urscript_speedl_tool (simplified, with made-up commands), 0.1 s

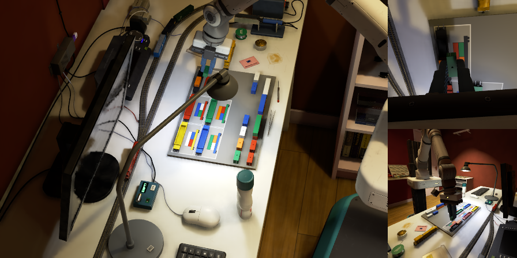R -11 1355 1454, -17 98 3, 96 17 -23, 14. Base. Camera 1421, -3 75 66, 100 4 0

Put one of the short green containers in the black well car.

speedl(in_tool([0.034, -0.051, 0.034, 0.09, -0.02, 0.00]), a=5)
rq_move(230)
set_base([0.000, 0.000, 0.00])
